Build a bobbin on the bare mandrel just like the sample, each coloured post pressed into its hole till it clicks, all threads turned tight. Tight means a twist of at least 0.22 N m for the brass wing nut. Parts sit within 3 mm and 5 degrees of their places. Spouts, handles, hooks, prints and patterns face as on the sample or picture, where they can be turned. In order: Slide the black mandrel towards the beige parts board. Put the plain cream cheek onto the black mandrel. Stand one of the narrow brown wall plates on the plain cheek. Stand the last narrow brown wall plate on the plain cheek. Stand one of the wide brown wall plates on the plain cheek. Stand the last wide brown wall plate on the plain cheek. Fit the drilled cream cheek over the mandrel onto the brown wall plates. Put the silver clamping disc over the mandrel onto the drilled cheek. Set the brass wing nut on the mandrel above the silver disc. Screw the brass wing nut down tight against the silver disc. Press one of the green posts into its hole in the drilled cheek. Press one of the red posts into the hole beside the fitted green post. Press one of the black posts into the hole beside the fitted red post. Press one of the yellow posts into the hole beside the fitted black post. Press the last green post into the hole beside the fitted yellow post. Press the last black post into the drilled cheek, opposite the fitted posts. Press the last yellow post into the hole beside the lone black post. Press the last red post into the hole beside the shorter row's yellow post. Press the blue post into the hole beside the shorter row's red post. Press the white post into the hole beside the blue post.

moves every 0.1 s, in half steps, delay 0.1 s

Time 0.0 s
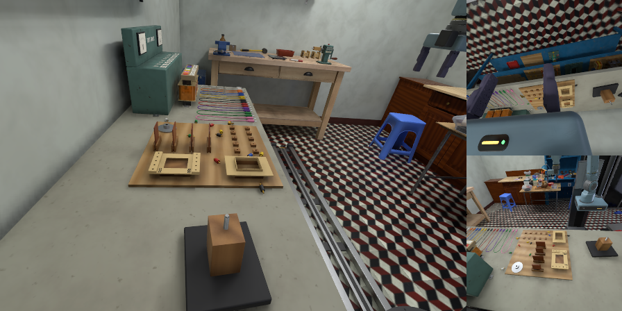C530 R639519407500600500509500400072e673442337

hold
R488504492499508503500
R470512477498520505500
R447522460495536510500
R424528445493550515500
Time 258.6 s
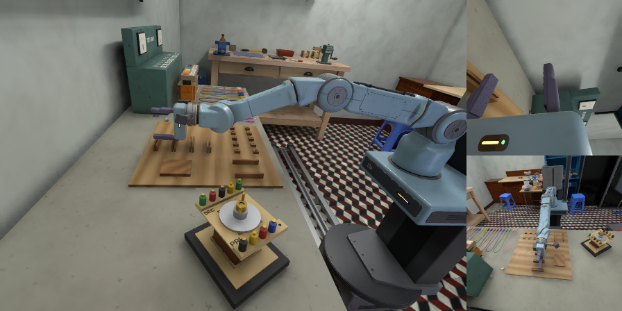C530 R446561406400499492501400500072e575538418

hold
hold
B500493500
B500482500
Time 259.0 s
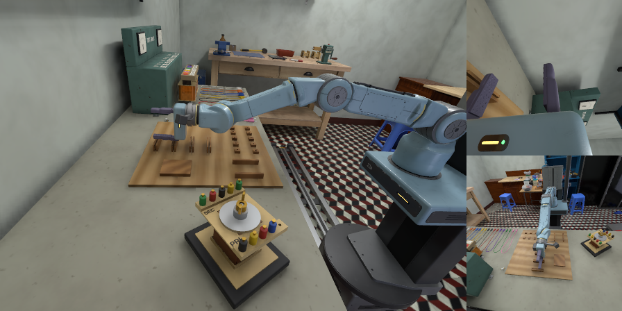C530 R446562406400499492501400500072e575539418

B500469500
B500458500
B500449500
B500443501
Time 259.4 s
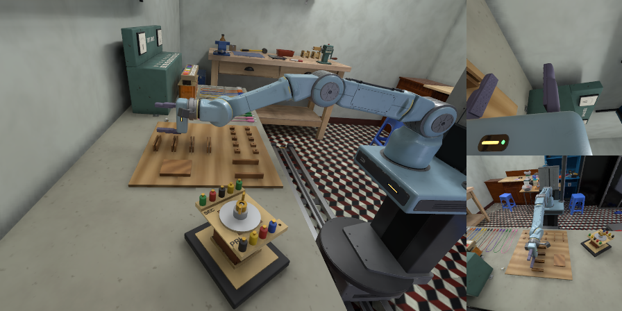C530 R445562421400499492501400500072e574539430

B500440501
B501440500
B501442500
B500449500
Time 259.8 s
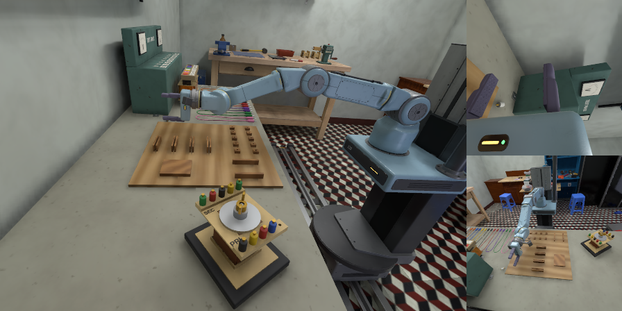C530 R443561447400499492501400500072e572539455

B500458500
B500468500
B500479501
hold
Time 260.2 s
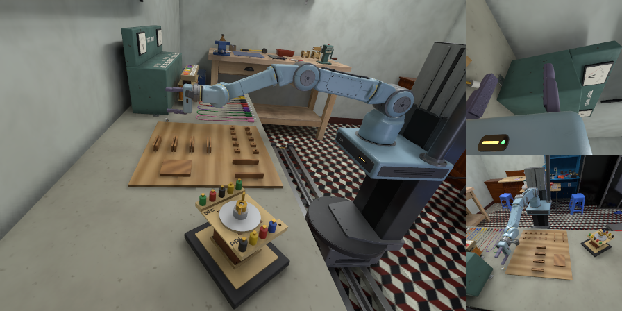C530 R442561464400499492501400500072e571539475

hold
hold
hold
hold
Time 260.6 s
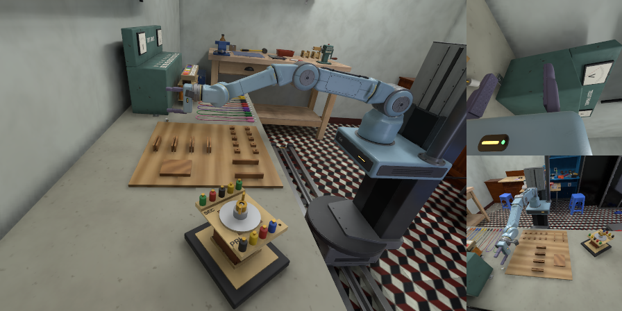C530 R442562464400499492501400500072e570539476

hold
R491514505
R481526511499500503500
R480536510
R487530505
